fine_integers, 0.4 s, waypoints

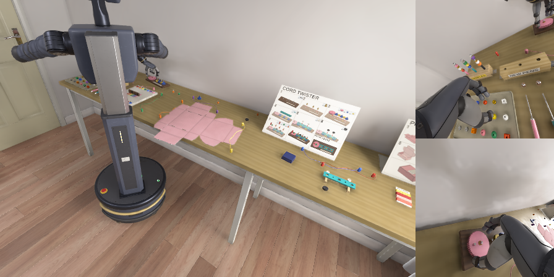R 612 -278 48, 0 0 -100, -19 -98 0, 63, tips 16 8 125, 24 86 126, 7 85 125, -10 42 59, -21 41 54. L 564 173 133, 0 0 -100, -91 42 0, 30, tips 14 -24 124, 24 -69 125, 6 -70 125, -10 -40 66, -22 -39 59. Base. Camera -1246 -94 723, 75 -31 -59, -33 -94 8
61186,-27806,4807,31277,-2920,39,6256,1558,809,12472,2357,8598,12577,667,8532,12537,-966,4214,5892,-2143,4088,5359,56402,17343,13259,16928,-26403,-4,3021,1440,-2403,12443,2411,-6898,12532,604,-6951,12507,-1018,-4026,6556,-2174,-3923,5927,0,0,0

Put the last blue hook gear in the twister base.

59164,-25486,9460,31290,2707,-27,6970,1558,409,12472,2357,8898,12577,667,8932,12537,-965,4012,6320,-2143,4088,5559,56380,17345,13272,16930,-26406,-4,3021,1445,-2462,12451,2411,-6840,12532,601,-6957,12504,-1024,-4039,6529,-2094,-3926,5877,0,0,-2
